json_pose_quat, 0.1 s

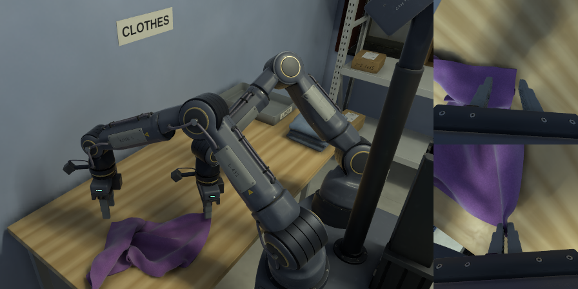R 359 134 58, -3 1 -100, 76 -64 -3, 5. L 579 316 81, -3 4 -100, 61 -79 -5, 45. Base. Camera -135 801 842, 48 -68 -55, -80 -59 3
{"right": {"position": [0.359, 0.134, 0.058], "rotation": [0.013, -0.907, -0.421, 0.012], "gripper": 0.005}, "left": {"position": [0.579, 0.316, 0.081], "rotation": [0.023, -0.947, -0.321, 0.009], "gripper": 0.045}, "base": [0.000, 0.000, 0.000]}

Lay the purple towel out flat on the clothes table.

{"right": {"gripper": 0.006}, "left": {"position": [0.578, 0.313, 0.077]}}
